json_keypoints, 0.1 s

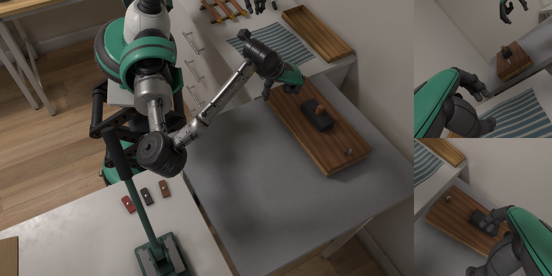R 427 -339 1073, 0 2 -100, 95 32 0, 70, tips 15 4 124, 24 89 126, 6 89 125, -10 40 66, -22 39 59. L 462 116 1022, 22 -45 -87, -37 78 -50, 34, tips 15 -22 124, 23 -71 125, 6 -72 125, -10 -40 66, -22 -39 59. Base. Camera 137 -954 1784, 8 56 -82, 99 -13 0
{"right": {"points": [427.7, -342.3, 1193.2, 384.4, -353.8, 1073.1, 469.8, -325.0, 1073.4], "thumb": [14.5, 4.1, 124.0], "index": [23.8, 89.2, 125.7], "middle": [6.3, 89.3, 125.0], "ring": [-9.9, 40.2, 65.6], "little": [-21.7, 38.7, 59.1]}, "left": {"points": [435.1, 169.2, 1125.8, 451.7, 136.8, 1008.3, 472.0, 94.4, 1035.4], "thumb": [15.0, -22.0, 124.4], "index": [23.4, -71.1, 125.2], "middle": [6.3, -71.5, 125.3], "ring": [-9.9, -40.0, 65.8], "little": [-21.5, -39.4, 59.4]}, "base": [0.0, 0.0, 0.000]}

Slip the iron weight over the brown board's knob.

{"done": true}
